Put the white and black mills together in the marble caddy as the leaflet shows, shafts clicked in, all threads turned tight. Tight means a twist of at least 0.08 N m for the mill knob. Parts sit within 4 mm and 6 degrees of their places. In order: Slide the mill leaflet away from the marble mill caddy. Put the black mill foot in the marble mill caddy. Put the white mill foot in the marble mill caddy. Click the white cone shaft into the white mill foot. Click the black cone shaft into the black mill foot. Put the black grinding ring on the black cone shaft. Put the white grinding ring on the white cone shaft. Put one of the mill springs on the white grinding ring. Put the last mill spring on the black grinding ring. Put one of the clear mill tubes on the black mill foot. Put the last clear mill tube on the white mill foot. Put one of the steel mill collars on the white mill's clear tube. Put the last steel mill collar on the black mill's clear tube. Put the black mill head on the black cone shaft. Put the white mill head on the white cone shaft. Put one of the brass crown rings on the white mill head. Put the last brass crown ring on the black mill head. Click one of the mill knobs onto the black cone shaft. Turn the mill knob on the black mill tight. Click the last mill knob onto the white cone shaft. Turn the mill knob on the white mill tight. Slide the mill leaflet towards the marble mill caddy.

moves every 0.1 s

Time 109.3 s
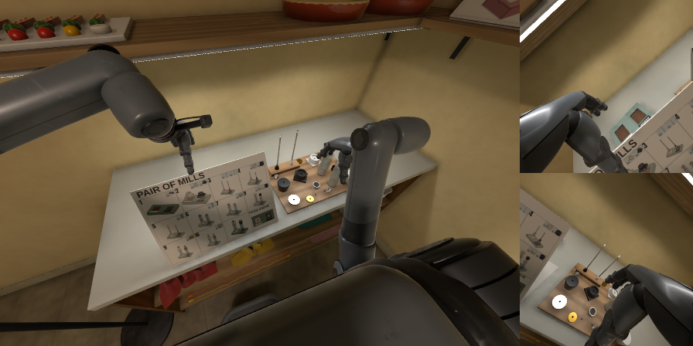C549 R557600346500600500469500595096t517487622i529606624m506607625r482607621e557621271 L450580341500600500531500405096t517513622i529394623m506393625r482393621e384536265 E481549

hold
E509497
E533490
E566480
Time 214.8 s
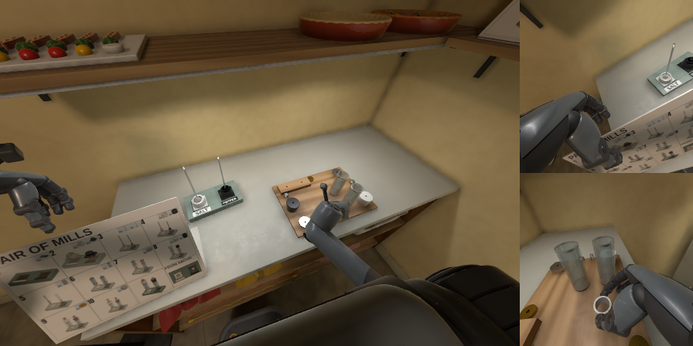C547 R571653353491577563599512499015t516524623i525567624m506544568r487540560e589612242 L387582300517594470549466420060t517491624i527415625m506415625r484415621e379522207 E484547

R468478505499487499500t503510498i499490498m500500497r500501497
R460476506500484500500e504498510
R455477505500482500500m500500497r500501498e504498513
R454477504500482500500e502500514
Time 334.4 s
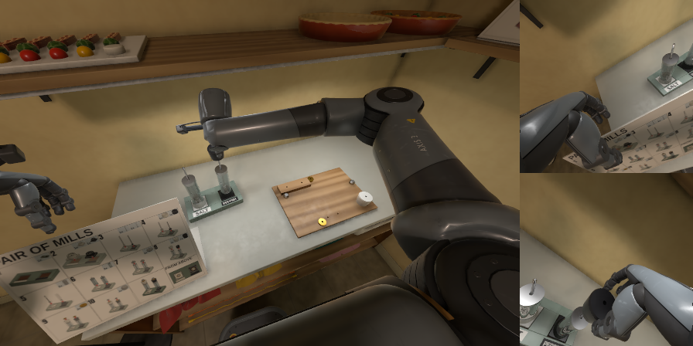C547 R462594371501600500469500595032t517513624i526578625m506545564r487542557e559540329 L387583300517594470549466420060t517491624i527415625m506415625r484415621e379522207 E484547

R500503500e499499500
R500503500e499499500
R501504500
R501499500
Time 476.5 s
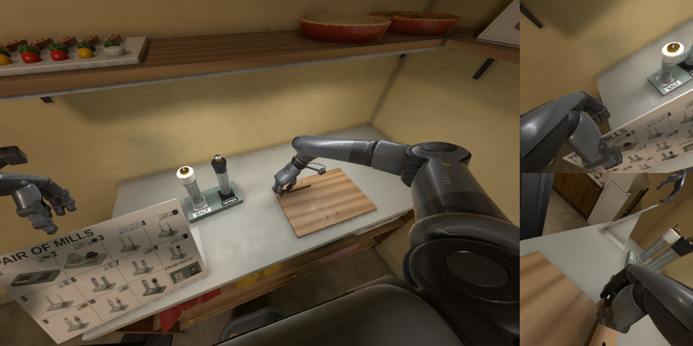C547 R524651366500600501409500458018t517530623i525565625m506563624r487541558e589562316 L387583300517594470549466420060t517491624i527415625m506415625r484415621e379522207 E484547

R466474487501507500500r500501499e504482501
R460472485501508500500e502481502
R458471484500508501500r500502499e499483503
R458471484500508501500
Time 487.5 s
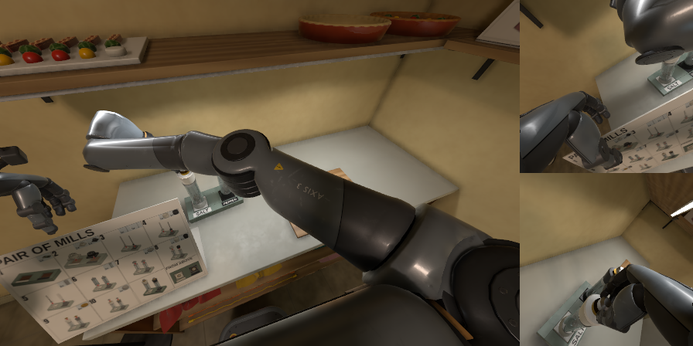C547 R432604357500600500584500555019t516529624i525566625m506563624r486543556e494548304 L388583300517594470549466420060t517491624i527415625m506415625r484415621e379522207 E484547

Rt500498500i500502500m500503500
Rt500497500i500502500m500503500
Rt500495500i500505500m500505500r500499503
Ri500505500r500499505
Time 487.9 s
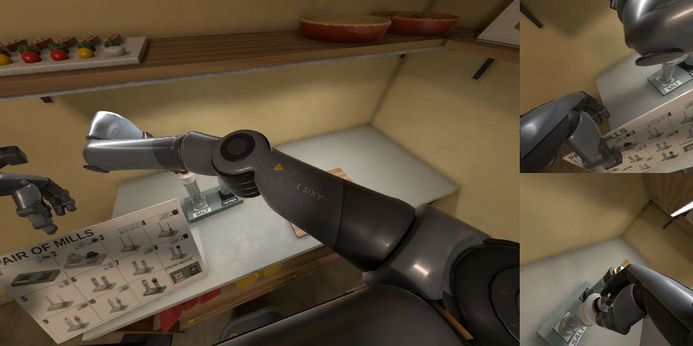C547 R432604357500600500584500555026t516526624i526570625m506568624r486543557e493548304 L388583300517594470549466420060t517491624i527415625m506415625r484415621e379522207 E484547

Rt501497500i500503500m500503500r500499505
R500499501500495500500i500499500r500499505e506490509
R500498502500484500500r500499505e522480521
R502497502500475500500r500499504
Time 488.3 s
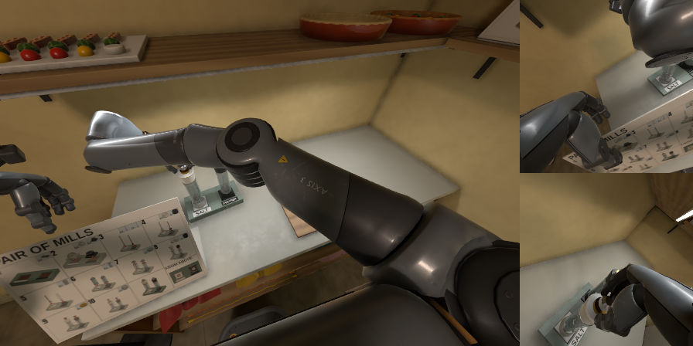C547 R432603357500600500577500564031t517523624i526571625m506570624r487541564e498543309 L388583300517594470549466420060t517491624i527415625m506415625r484415621e379522207 E484547

R502497501500472500500r500499503
R502498501500466500500
R501499501500456500500
R500500500500449500500
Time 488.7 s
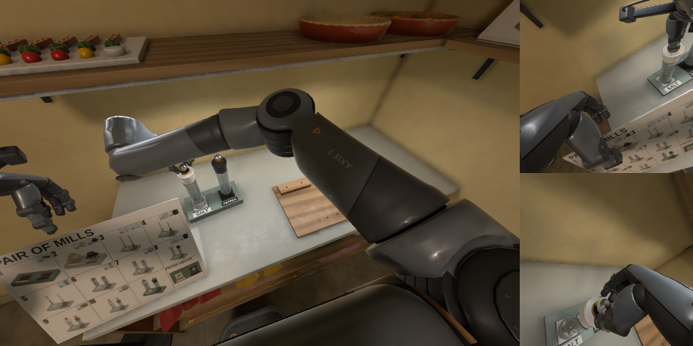C547 R433603357500600500542500591031t517523624i526571625m506570624r487540567e514537320 L387583300517594470549466420060t517491624i527415625m506415625r484415621e379522207 E484547

R500500499500447500500
R501500500500448500500e545493515
R501500500499447500500
R500499500499448500500
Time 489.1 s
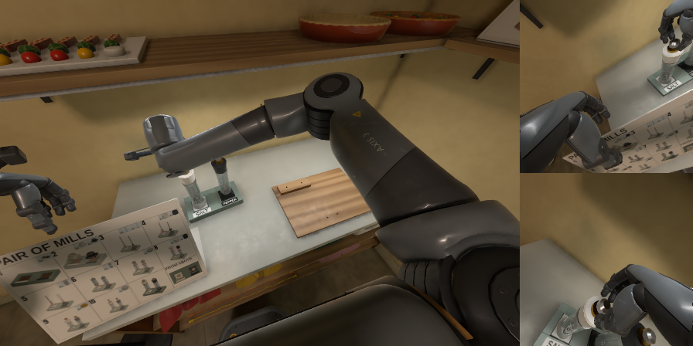C547 R433603357501600500464500593031t517523624i526571625m506570624r487540567e533535327 L387583300517594470549466420060t517491624i527415625m506415625r484415621e379522207 E484547

R500500501500450500500e526501505
R499500501500454501500
R499500501499460501500
R500500502500463500500
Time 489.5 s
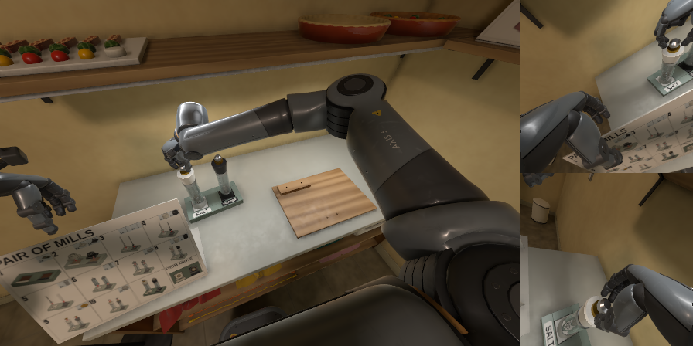C547 R433603357500600500408500539031t517523624i526571625m506570624r487540567e541536329 L387584300517594470550466420060t517491624i527415625m506415625r484415621e379522207 E484547

R500499502500464500500
R499500500500463500500e489532502
R500501499500462499500t500502500i500498500m500499500e483544498
R501502500500472499500t500505500i499492500m500494500
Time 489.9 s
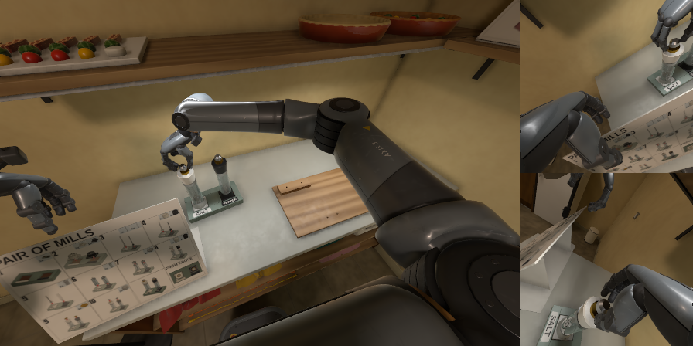C547 R433603357500600500401500484031t517523624i526571625m506570624r487540567e537548329 L387583300517594470549466420060t517491624i527415625m506415625r484415621e379522207 E484547

R501501500500487500500t500505500i499494500m500490500
R500500499500496500500t500505500i499494500m500495500
R501499499500498500500t500499500i500495500m500495500
R501500500500498500500t500504499i500497499m500500499r500500499
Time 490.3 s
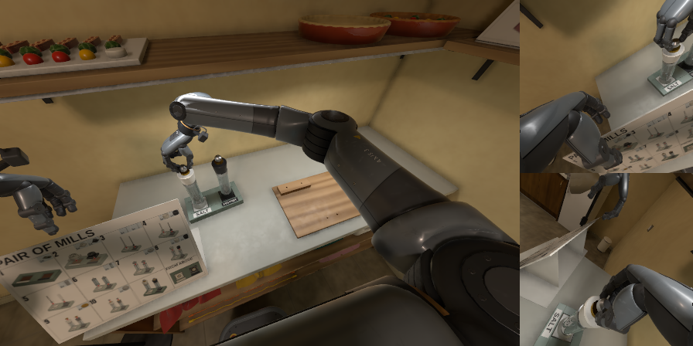C547 R433603357500600500404500471021t517526624i525564625m506563625r487540567e535551328 L388584300517594470549466420060t517491624i527415625m506415625r484415621e379522207 E484547

R500500501500498500500t501509497i500496498m500498498r500500497
R500500501501511500500t501514496i500495498m500497498
R500499501501529500500t501511497r500500497
R501498500500538500500i499493498m500495498r500500497
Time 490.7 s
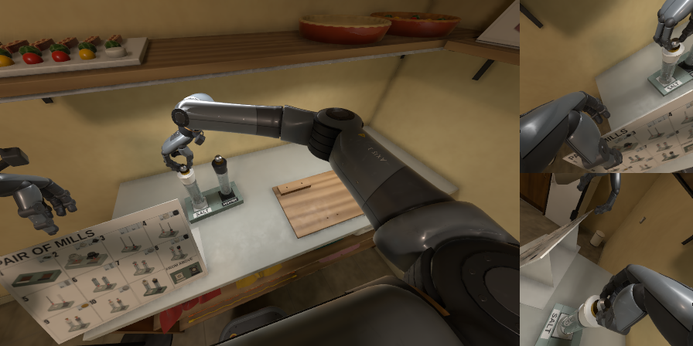C547 R433604357501600500400501491018t516529623i525564625m506563624r487540564e539549329 L388584300517594470549465420060t517491624i527415625m506415625r484415621e379522207 E484547

R501499498500540501500r500500497e516491503
R500499498500540501500r500500497
R499499499500542501500t502511498m500496499r500500497
R499499500500545501500
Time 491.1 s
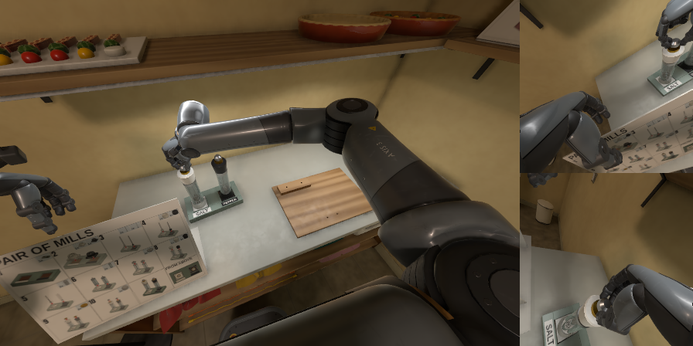C547 R433603357501600500413501550018t516528623i525563625m506563624r487540560e543546329 L387583300517594470550466420060t517491624i527415625m506415625r484415621e379522207 E484547

R499499499500548501500r500501498
R499499499500552501500
R499499500500554500500e460501492
R499499500500555500500m500495498r500501499
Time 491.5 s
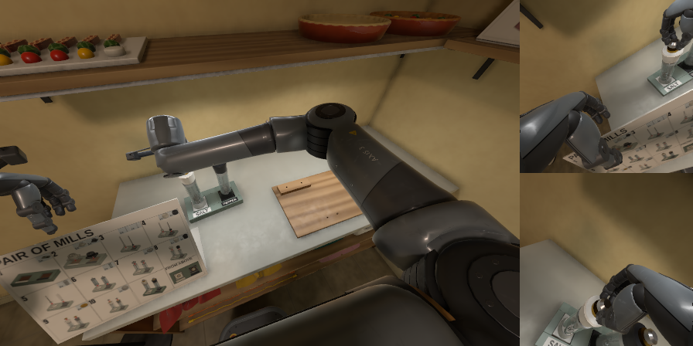C547 R433603357500600500472500596018t516529624i525564625m506563624r487541558e531547328 L387583300517594470550466420060t517491624i527415625m506415625r484415621e379522207 E484547

R499499499500555500500
R500499499500554500500e447505478
R501500498500548499500t502507498i500496499m500497499e453498474
R501499498500531499500t500502500i500499500m500499500 Le500499500
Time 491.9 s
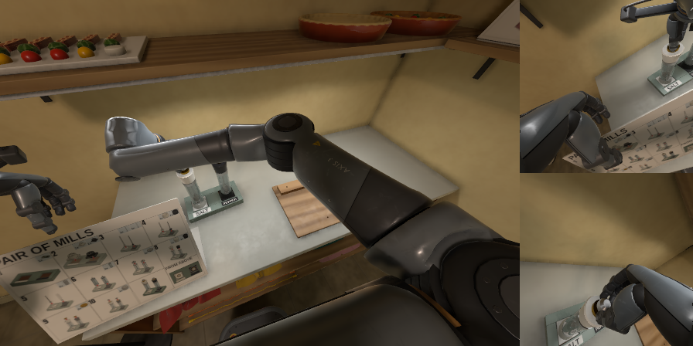C547 R433604357500600500549500587018t516528624i525564625m506563624r487542557e511549319 L388584300517594470549466420060t517491624i527415625m506415625r484415621e379522207 E484547

R501499499499513500500t500499500i500501500m500501500e484494492
R501499499499504500500t500499500i500501500m500502500
Rt500498500i500502500m500502500
Rt500498500i500502500m500502500
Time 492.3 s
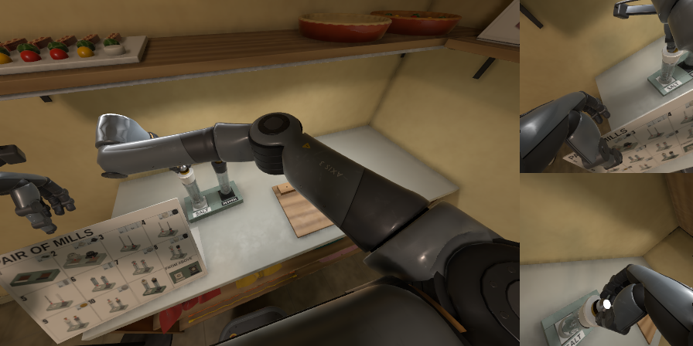C547 R433602357500600500559500581022t516527624i525566625m506565625r487542557e507547316 L387583300517594470550466420060t517491624i527415625m506415625r484415621e379522207 E484547

R500501500500500500500t500496500i501505500m500505500r500499503
Rr500499505
Rt501498500r500498506
R500500500500493500500r500499506
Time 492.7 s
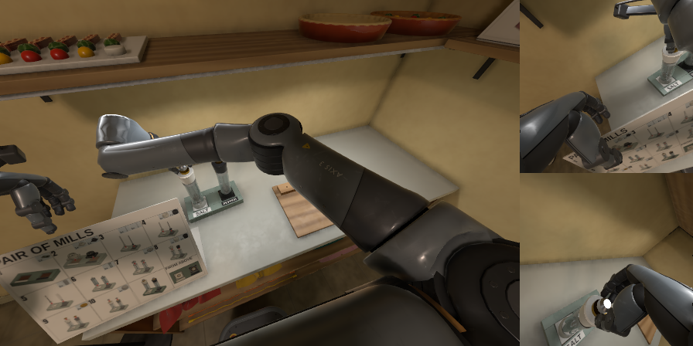C547 R433603357500600500559500581031t516523624i526570625m506570625r487541562e507547317 L388583300517594470549466420060t517491624i527415625m506415625r484415621e379522207 E484547

R500500500500473500500m500501500
R501500501500455500500r500500503
R502499501500447500500e550490523
R502499500500446500500
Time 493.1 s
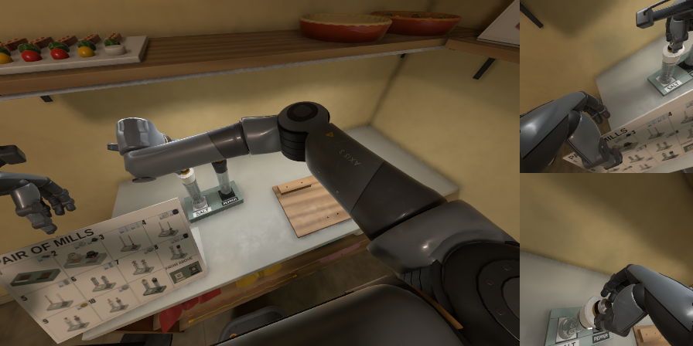C547 R433603357500600500505500600031t517523624i526571625m506571625r487540566e523544325 L388583300517594470549466420060t517491624i527415625m506415625r484415621e379522207 E484547

R501500500500446500500e547495514
R500500500500446500500 Le500499500
R500500500500447500500e532497505
R500500500500449500500
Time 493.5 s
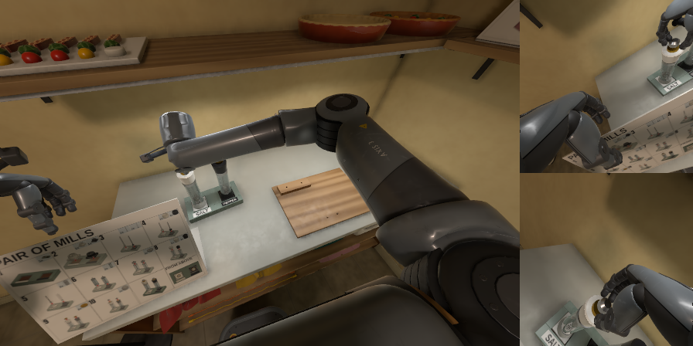C547 R433603357501600500431501572031t517523624i526571625m506571625r487540567e540543329 L388583300517594470549465420060t517491624i527415625m506415625r484415621e379522207 E484547

R500497502500454501500e512491501
R500498502499459501500
R499499501500462500500
R499501500500462500500
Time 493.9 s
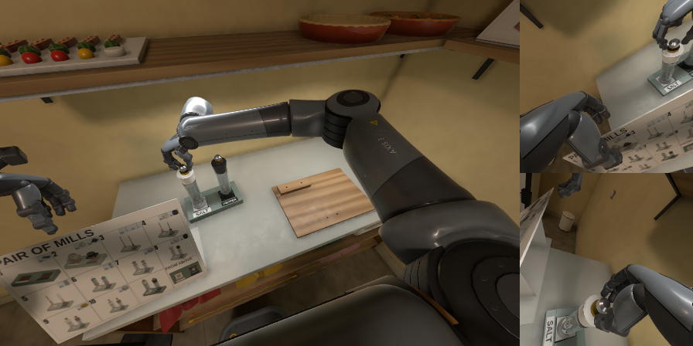C547 R433603357500600500401500516031t517523624i526571625m506571625r487540567e542543329 L387583300517594470550466420060t517491624i527415625m506415625r484415621e379522207 E484547

R499500500500461500500e483527497
R500500500500469500500t500506500i499494500m500494500e481527496 Le500500500
R501501500500484500500m500489500
R501500500500495500500t500505500i499494500m500495500
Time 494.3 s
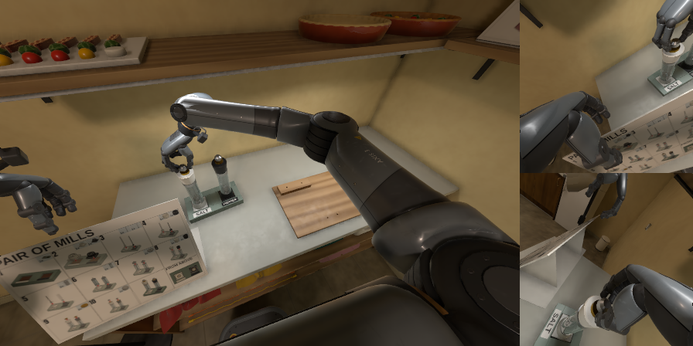C547 R433603357500600500404500473023t517527624i525566625m506565625r487540567e536552328 L388584300517594470549465420060t517491624i527415625m506415625r484415621e379522207 E484547

R501499499500498500500t500499500i499494500m500495500
R500499499500498500500t500504499i500497499m500499499
R500499500500498499500t501509497i500496498m500497498r500500497
R500500501500508499500t501508498i500499499m500499499
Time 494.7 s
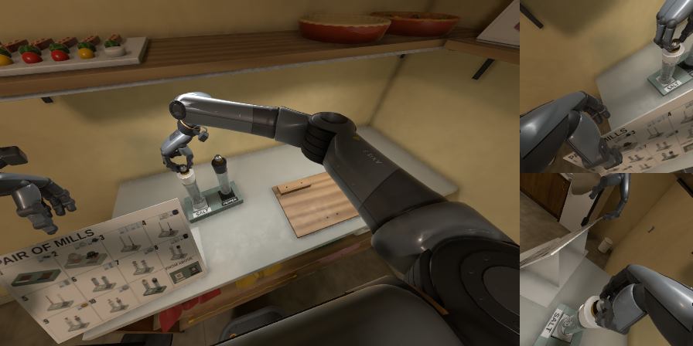C547 R433603357500600500405500470019t517527624i525564625m506562624r487540566e534552328 L387583300517594470550466420060t517491624i527415625m506415625r484415621e379522207 E484547

R500499501501525500500t501508498i500497499r500500497
R501498500501537501500i500496499m500498499r500500497
R501499498500540501500t501508498m500497499r500500497
R500500498499541501500t501509498i500495499r500500497e511509501 Le500501500
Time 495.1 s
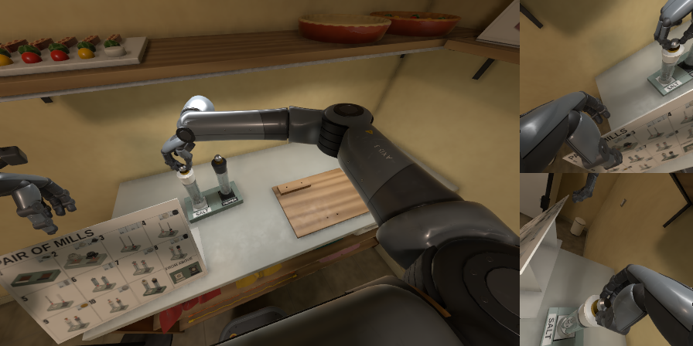C547 R433604357501600500402501518019t517528623i525564625m506563624r487540562e542547329 L387583300517594470550466420060t517491624i527415625m506415625r484415621e379522207 E484547

R499499499500544501500t501510497m500496498r500500497e503523499
R499499500500549500500t501511497i500494498
R499500500500551500500i499493498m500495498r500501498
R500499499500551500500
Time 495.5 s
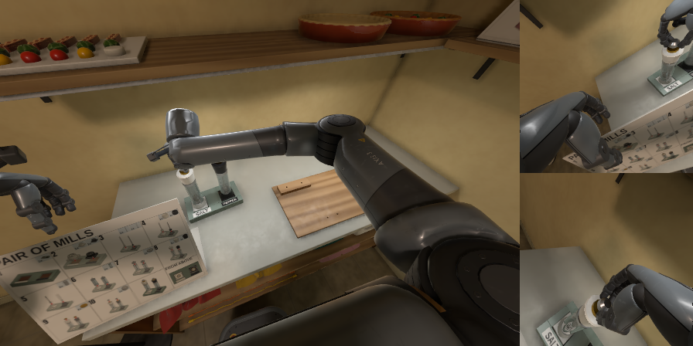C547 R433603357500600499437501578018t516529623i525564625m506563624r487540558e539554328 L387583300517594470550466420060t517491624i527415625m506415625r484415621e379522207 E484547

R500499499500552500500r500501499
R499499500500553500500e455496489
R499499500500552500500r500501499
R500499499500552499500e450491479
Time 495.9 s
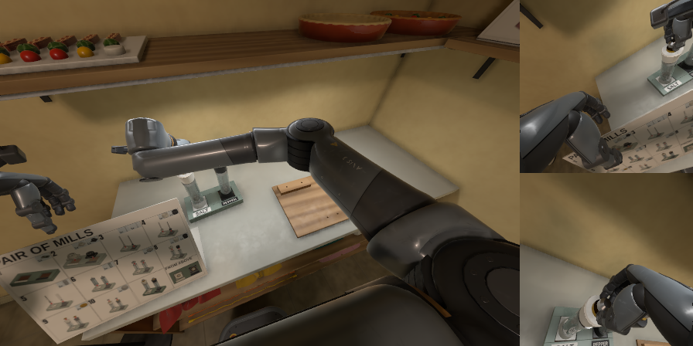C547 R432603357499600500510500599018t516529623i525564625m506563624r487542557e522554324 L388583300517594470549466420060t517491624i527415625m506415625r484415621e379522207 E484547

R501499498500541499500t501506499i500497499m500497499e460484481
R501499498500521499500t501500500i500500499m500499500r500499501
R501499499500508499500t500499500i500501500m500501500
R502499500500504500500t500499500i500502500m500502500e495494498
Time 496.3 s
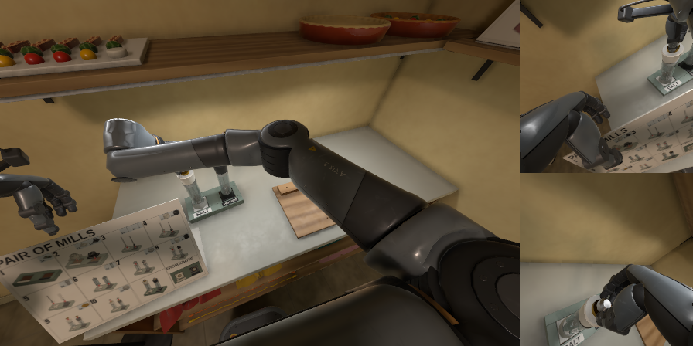C547 R433604357500600500548500588021t516527623i525565624m506563624r487541558e511552319 L388584300517594470549465420060t517491624i527415625m506415625r484415621e379522207 E484547

R501499500500491500500t500498500i500502501m500503500e509487506
R500499501500469500500t500497500i500503500m500503500
R500500500500454499500t500497500i500503500m500503500
R502500500500449499500i500504500m500504500r500500503
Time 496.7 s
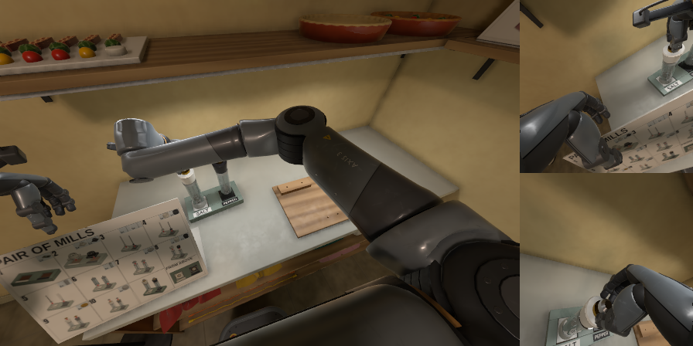C547 R433603357500600500520500598026t516525623i525567625m506567624r487541558e522547324 L388583300517594470549466420060t517491624i527415625m506415625r484415621e379522207 E484547

R502500500500448500500r500499506
R501500501499448500500t501499500e542497511
R500500501499448500500r500500505
R500500500500448500500
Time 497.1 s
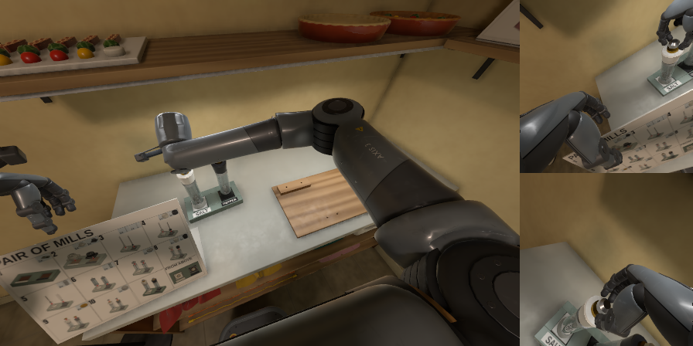C547 R432603357501600500437501578031t517523623i526571625m506570624r487540564e538546329 L387583300517594470550466420060t517491624i527415625m506415625r484415621e379522207 E484547

R500500500500451500500r500500502
R500499501500456501500r500500501
R501499502499459501500
R500500501499460500500
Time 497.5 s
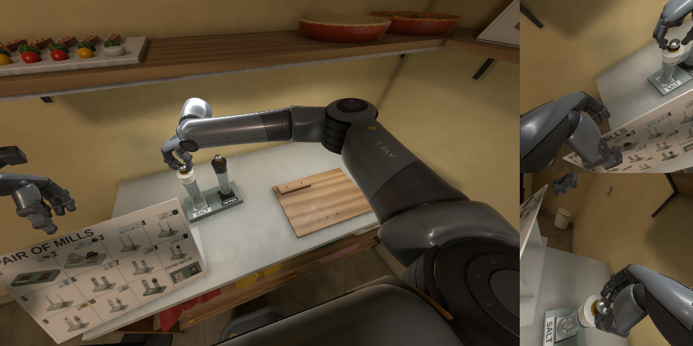C547 R433603357500600500402500520031t517523623i526571625m506570624r487540566e543546329 L387583300517594470550466420060t517491624i527415625m506415625r484415621e379522207 E484547

R499500500500460500500
R499500499500465500500t500504500i499494500m500495500
R500500499500478500500t500510500m500490500
R501501499500490500500i499494499m500495500
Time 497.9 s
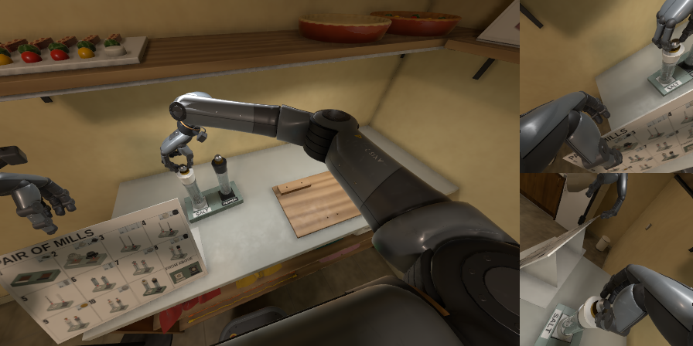C547 R433603357500600500404500472023t517527623i525566625m506565625r487540566e535551328 L388583300517594470549466420060t517491624i527415625m506415625r484415621e379522207 E484547

Rt500498500i499494500m500495500
R501500500t500501499i500497499m500498499
R500500500500500500500t501507498i500496499m500497498r500500498
Rt501513497i500496498m500496498r500500497
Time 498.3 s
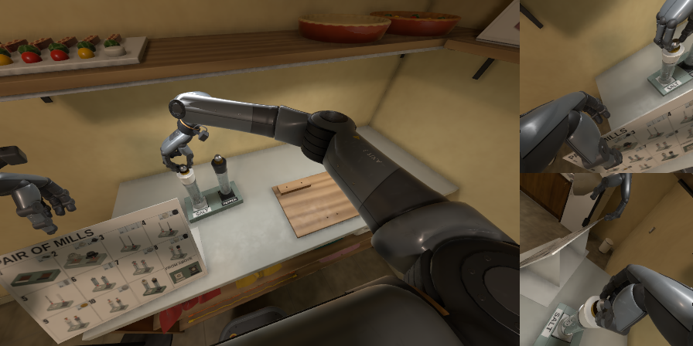C547 R433603357500600500405500469020t517527623i525564625m506563624r487540566e534551328 L387583300517594470550466420060t517491624i527415625m506415625r484415621e379522207 E484547

hold
Ri500494498r500500497
Rm500495498r500500497
R500499500500508500500
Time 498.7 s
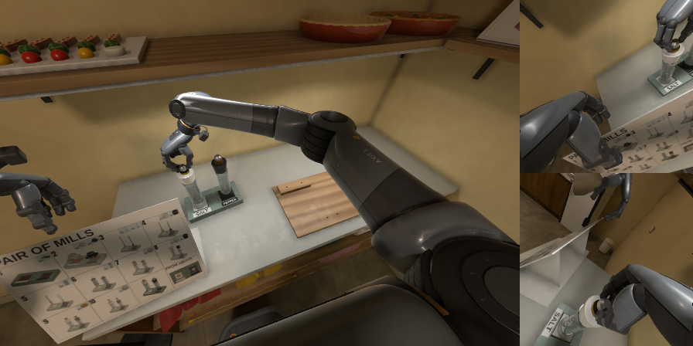C547 R433603357500600500405500469018t517529623i525564624m506563624r487540562e534551328 L387583300517594470549466420060t517491624i527415625m506415625r484415621e379522207 E484547

R500499501500525500500r500500497
R500499501501537500500
R501499499500540500500
R500499499500540501500i500495499r500501498e511495501 Le500500500
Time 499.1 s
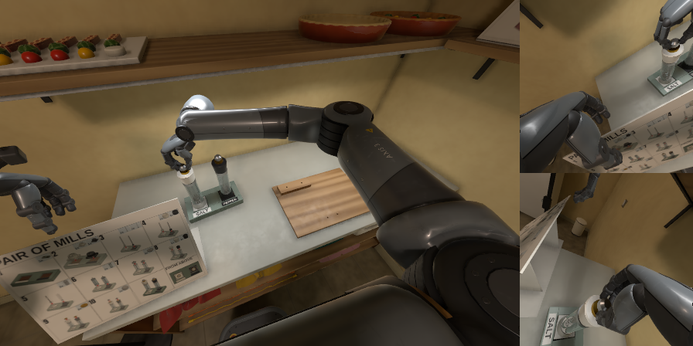C547 R433603357501600500401501516018t516529623i525563624m506563624r487540559e542546329 L387583300517594470549466420060t517491624i527415625m506415625r484415621e379522207 E484547

R499499499500542501500
R499499499500546501500
R499499500500548501500t502511497r500501499
R499499500500550501500
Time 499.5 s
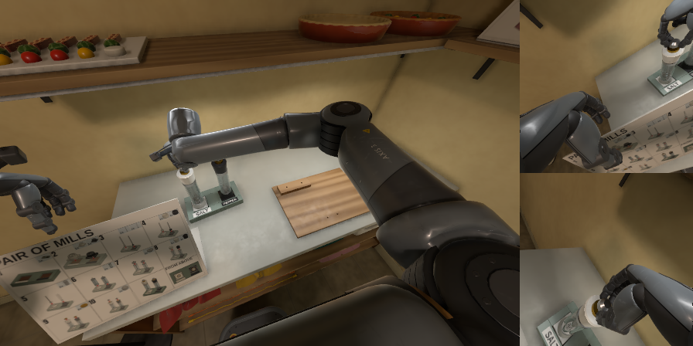C547 R433603357501600500427501568018t516529623i525563624m506563624r487541557e540548329 L387583300517594470549466420060t517491624i527415625m506415625r484415621e379522207 E484547

R499499500500551500500e465500493
R499499500500551500500
R500499500500551500500
R500499499500551500500e453505481
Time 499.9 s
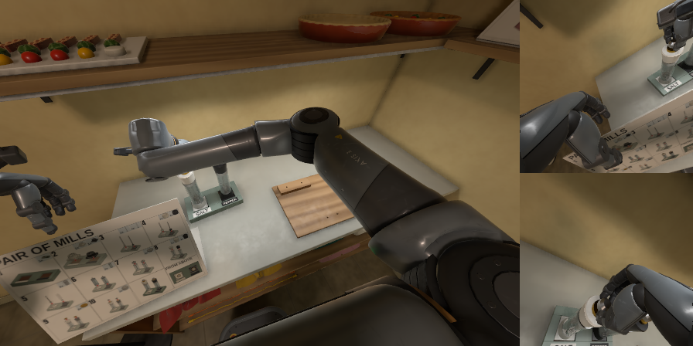C547 R433603357499600500504500600018t517529623i525564625m506563624r487542557e524549325 L388583300517594470550466420060t517491624i527415625m506415625r484415621e379522207 E484547

R500499498500542499500t501506499i500497499m500497499
R500500498500523499500t500501500i500499500m500499500
R501500499500509499500t500499500i500501500m500501500
R502499500500504500500t500499500i500502500m500502500
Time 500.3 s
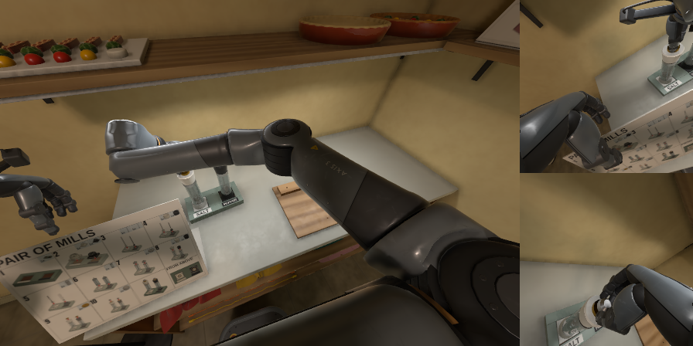C547 R433604357500600500543500590020t516527623i525564625m506564625r487542557e512551320 L388584300517594470549465420060t517491624i527415625m506415625r484415621e379522207 E484547

R501499500500493500500t500498500i500503500m500502500
R500500500499471500500t500497500i500503500m500502500e528495515
R500501501499455500500t500496500i500504500m500503500 Le500503500
R502500501500450500500t500498500m500504500r500500501e545494519
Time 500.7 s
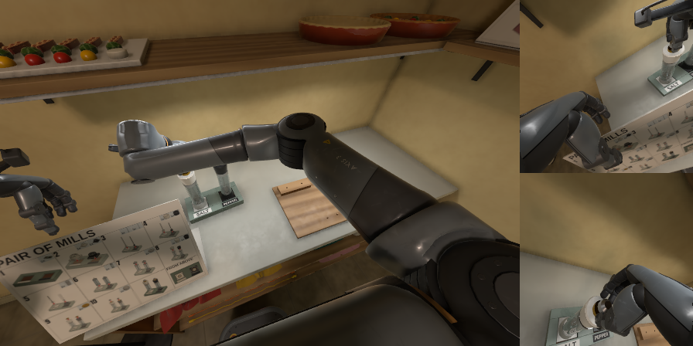C547 R432604357500600500517500598025t516525623i525568625m506566625r487542557e522550325 L388584300518594470549466420060t517491624i527415625m506415625r484415621e379522207 E484547

R502500500500449500500i500502500r500499505
R501499500500449500500i500501500m500502500r500499505
R500500500500449500500t501499500r500499505e536498506
R500500500500449500500r500499505
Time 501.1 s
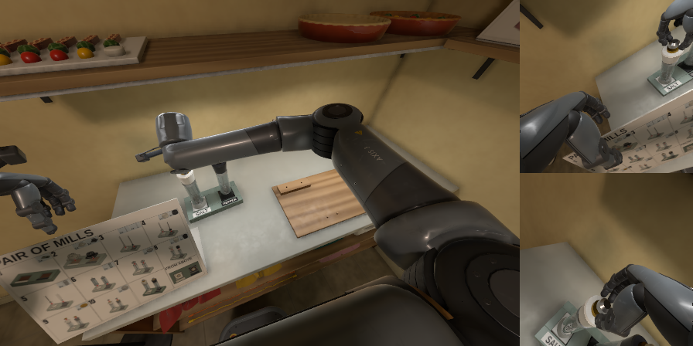C547 R432603357501600500437500577030t516524623i526570625m506570625r487541562e539548329 L387583300517594470550466420060t517491624i527415625m506415625r484415621e379522207 E484547

R500500500500451500500r500499504e517492502
R500499501500456500500
R501499502499459501500r500500501
R500500501499460500500r500500501
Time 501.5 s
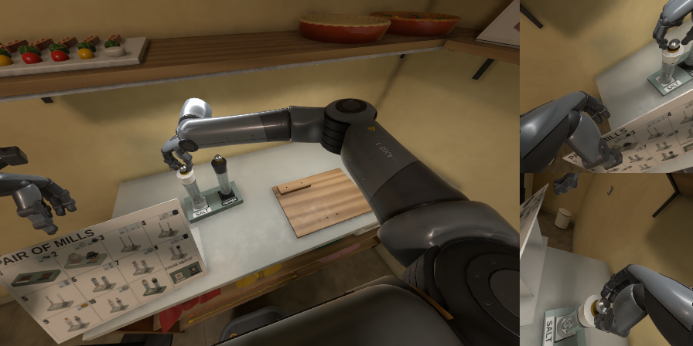C547 R433604357501600500402501519031t517523623i526570625m506570625r487540566e542546329 L387583300517594470550466420060t517491624i527415625m506415625r484415621e379522207 E484547

R499500500500460500500
R499500499500466500500t500505500i500495500m500495500
R500500499500481500500t500510500
R501500500500493500500i499495500m500495500
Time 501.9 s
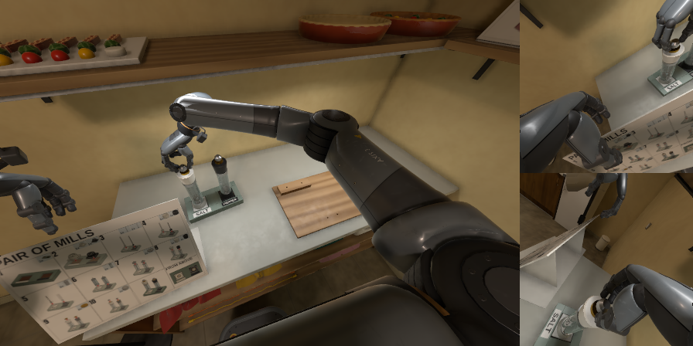C547 R433603357500600500404500473023t517527624i525567625m506567625r487540567e535551328 L388584300517594470549466420060t517491624i527415625m506415625r484415621e379522207 E484547

Rt500498500i499495500m500495500
R501500500500498500500t500499500i500498500m500497500
R500500500500498500500t500506498i500498499m500499499r500500499
R500500500500507500500t501513497i500497498m500499498r500500497
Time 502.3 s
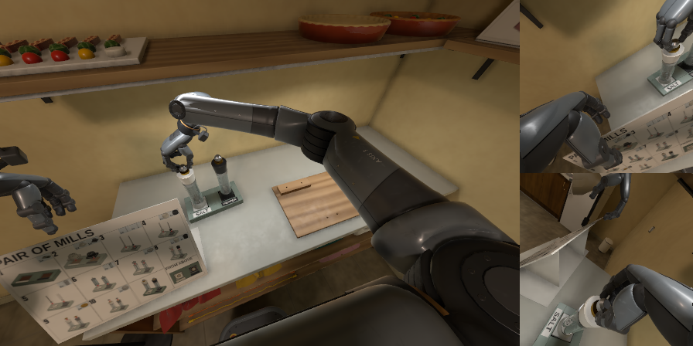C547 R433603357500600500405500470020t517528624i525565625m506563625r487540566e534551328 L387583300517594470550466420060t517491624i527415625m506415625r484415621e379522207 E484547

R500500500500524500500t501511498
R501499500500537500500t501508498m500498499r500500497
R501499499500540500500i500495499m500497499r500500497
R500499499500540501500t501509498i499494499m500496499r500500497e510496502
